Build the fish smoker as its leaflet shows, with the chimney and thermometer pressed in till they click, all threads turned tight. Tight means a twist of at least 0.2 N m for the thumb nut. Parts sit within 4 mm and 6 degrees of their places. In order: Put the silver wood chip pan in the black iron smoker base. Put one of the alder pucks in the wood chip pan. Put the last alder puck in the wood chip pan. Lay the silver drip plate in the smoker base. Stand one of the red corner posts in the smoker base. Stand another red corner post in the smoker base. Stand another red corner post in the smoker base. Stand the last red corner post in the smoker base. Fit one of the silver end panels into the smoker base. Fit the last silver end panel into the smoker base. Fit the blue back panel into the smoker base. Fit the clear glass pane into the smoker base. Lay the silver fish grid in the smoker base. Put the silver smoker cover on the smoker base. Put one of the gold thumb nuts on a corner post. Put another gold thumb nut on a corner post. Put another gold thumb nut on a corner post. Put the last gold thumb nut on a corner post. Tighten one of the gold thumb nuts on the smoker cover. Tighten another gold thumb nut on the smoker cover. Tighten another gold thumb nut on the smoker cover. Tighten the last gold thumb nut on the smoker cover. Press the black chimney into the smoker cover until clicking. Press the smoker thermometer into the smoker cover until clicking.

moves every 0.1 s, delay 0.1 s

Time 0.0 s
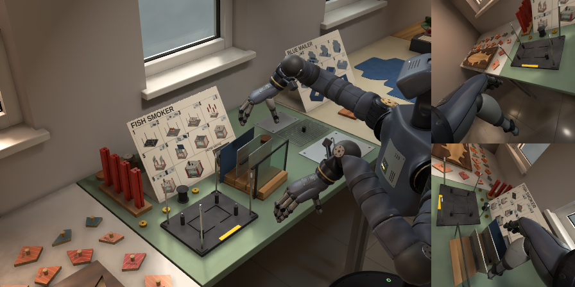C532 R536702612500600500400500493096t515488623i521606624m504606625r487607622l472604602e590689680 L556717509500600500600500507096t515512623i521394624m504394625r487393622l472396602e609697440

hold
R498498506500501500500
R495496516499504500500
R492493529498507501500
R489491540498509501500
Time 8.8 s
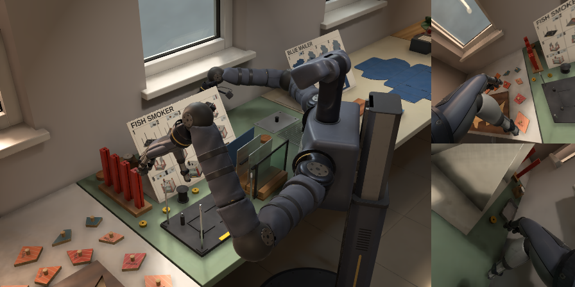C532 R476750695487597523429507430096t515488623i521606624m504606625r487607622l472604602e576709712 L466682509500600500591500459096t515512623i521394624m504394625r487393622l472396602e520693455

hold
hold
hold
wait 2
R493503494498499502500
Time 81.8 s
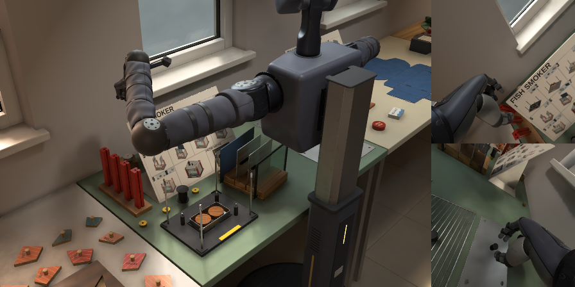C532 R567751722500600500412500452030t515524624i524569626m506569625r490540566l478539560e648671701 L432682603500600500551500414034t515487624i515420626m506456574r490459566l478461559e458653505

R499513499500501500500t501509498i499495499m500496499r500500498l501500499
R499516499t500503499i500498499m500498499r500500499l501500500
R499515500t501508498i500495499m500495499r500500498l500500499
R500514499t500499500i501500500m500499500r500500501l500500501
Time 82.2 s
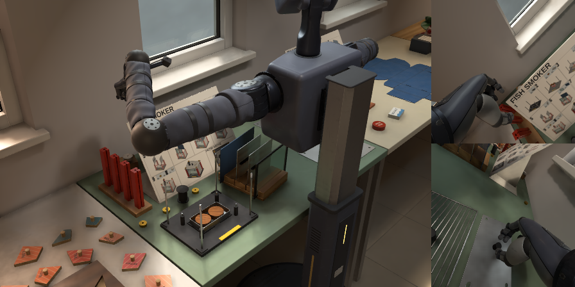C532 R566756722500600500412500453021t516530623i523565625m506566625r490540565l479539559e647673701 L432682603500600500551500414034t515487624i515420626m506456574r490459566l478461559e458653505

R501512500t500505499i500497499m500497499r500500499l500500499
R500507500t499495502i500502501m500502501r500500501l500500501
hold
Rt499495501i500503501
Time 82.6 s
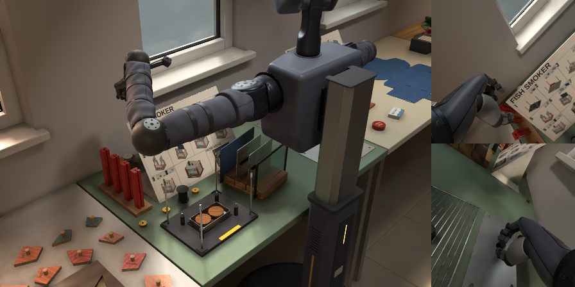C532 R566760722500600500412500453020t515530624i524565625m506565625r490540565l478539559e646675702 L433682603500600500551500414034t515487624i515420626m506456574r490459566l478461559e458653505

Ri500501500
Rt500506500i500495500m500496500
Rt500506500i500495500m500495500
Ri500495500m500495500
Rt500505500i500494500m500495500
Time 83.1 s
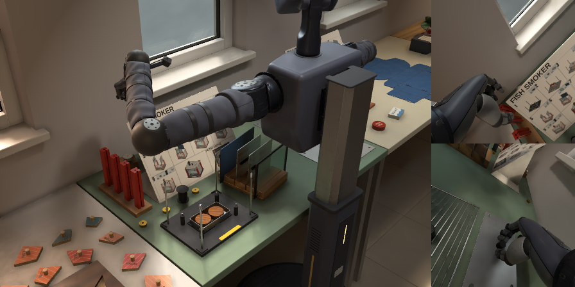C532 R566760722500600500412500453017t515531625i524563626m506563625r490540566l478539560e646675702 L433682603500600500551500414034t515487624i515420626m506456574r490459566l478461559e458653505

Rm500495500
Rt500499500i500494500m500495500
Rt500503499i499498499m500499499
Rt501510497i499496498m500497498r500500499l501500499
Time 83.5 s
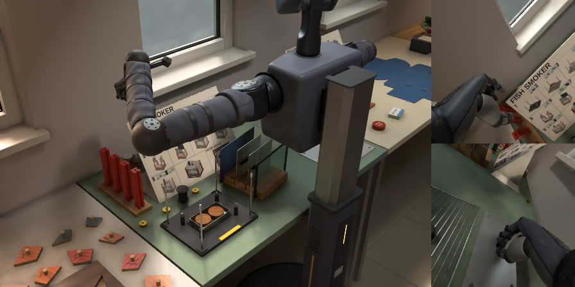C532 R566760722500600500412500453011t515532625i524557626m506558626r490540566l478539560e646675702 L432682603500600500551500414034t515487624i515420626m506456574r490459566l478461559e458653505

Rt502518495i499495498m500495497r500500497l501500497
Rt502518494i499493497m499493497
Ri498492497r500500497l501500497
Ri498491497m499492497r500500497l501500498
Rm500493497l501500498
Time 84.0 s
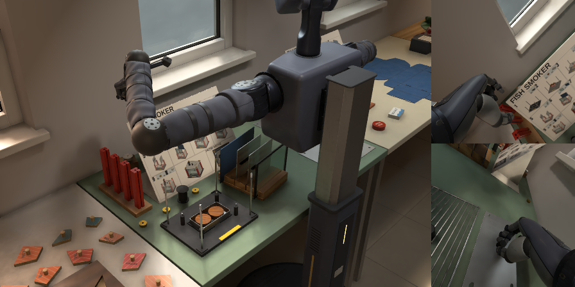C532 R566760722500600500412500453007t515536624i524558625m506558625r490540563l479539557e646675702 L433682603500600500551500414034t515487624i515420626m506456574r490459566l478461559e458653505

Rr500500497l500500498
hold
Rr500501497l500500498
Lt500502500i501496500m500500504
Lt500510501i503488501m499496522
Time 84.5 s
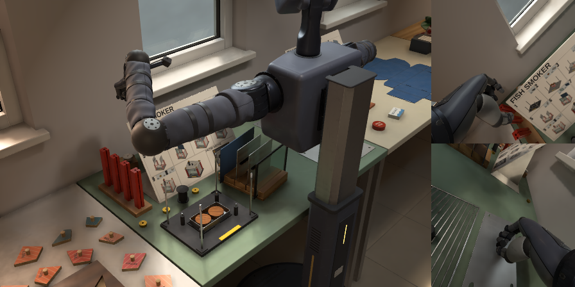C532 R566760722500600500412500453007t515536624i524558626m506557625r490540559l479539553e646675702 L433682603500600500551500414034t515487624i515420626m506456574r490459566l478461559e458653505

Rr500501498l500501499 Lt500519500i505483500m498474543
Lt501522498i506479498m499448545
Li506486498m500444528
Rr499501499l500501499 Lm502466507
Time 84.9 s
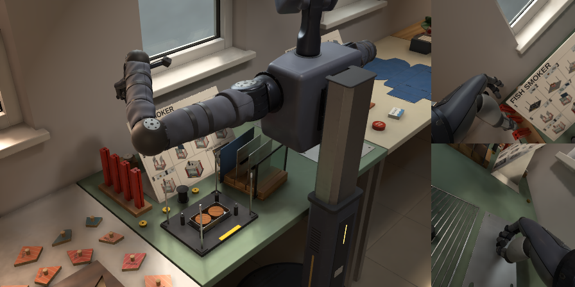C532 R566760722500600500412500453007t515536624i524558626m506557625r490541557l479540552e646675702 L432682603500600500551500414083t515507624i521398625m504421623r490459566l478461559e458653505

Lm502483499
Lm501493499
hold
hold
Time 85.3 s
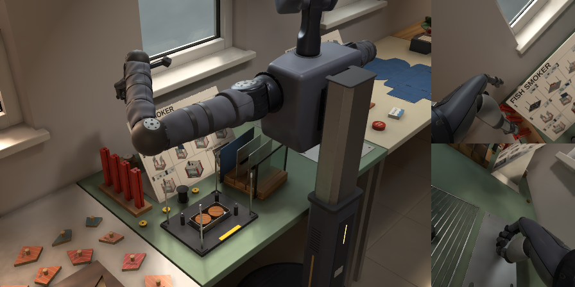C532 R566760722500600500412500453007t515536624i524558626m506557625r490542556l478541551e646675702 L432682603500600500551500414096t516512623i524394624m506394625r490459566l478461559e458653505

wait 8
R500498500 L500501499t500498501i500501500m500501500
R500489500 L499503494500500497500t499485501i500509501m500510500
R500477500501501500500 L498507488501500494500t500483501i500512501m500513500
R498464500501505500500t501515495i497490496r500501500l500501500 L497511481501500491500i500513500m500513500
R497455500501511500500 L496514477502500488500t500489500i500512500m500512500
